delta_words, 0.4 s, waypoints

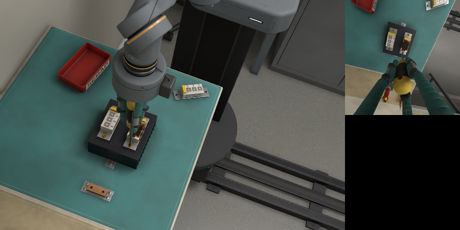R 33 880 561, 0 100 1, 77 -1 64, 28. Base. Camera 1915, 11 83 55, 99 -14 0

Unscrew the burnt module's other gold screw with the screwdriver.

R right 3 down 2 near 1 ccw 51 close 9 B500500500
